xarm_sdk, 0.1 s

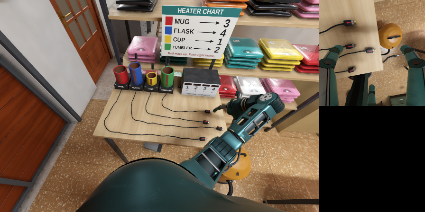R 387 -440 129, 5 -7 -100, -84 -55 0, 148, tips 0 -84 153, 73 42 153, -73 42 153. Base. Camera 96 -13 734, 59 -10 -80, -17 -99 0
arm.set_servo_cartesian([387.0, -440.0, 128.5, -179.8, -5.2, -56.8])
arm.set_gripper_position(850)
arm.move_thumb(0.0, -84.1, 152.6)
arm.move_index(72.7, 42.0, 152.6)
arm.move_middle(-72.7, 42.0, 152.6)
base.move(0.0, 0.0, 0.0)

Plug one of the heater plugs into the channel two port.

arm.set_servo_cartesian([390.8, -440.0, 126.9, -180.0, -5.1, -56.8])
base.move(34.7, 0.0, 0.0)
